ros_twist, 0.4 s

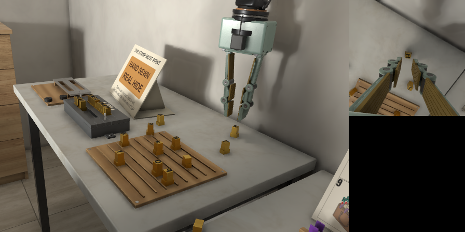R 1069 52 81, -2 1 -100, 35 -94 -1, 28. Camera 450 -512 369, 55 75 -36, 82 -57 6

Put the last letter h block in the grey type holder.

twist: {linear: {x: 0.006, y: -0.003, z: -0.011}, angular: {x: 0.01, y: -0.01, z: 0.02}}
gripper: {position: 0.028}
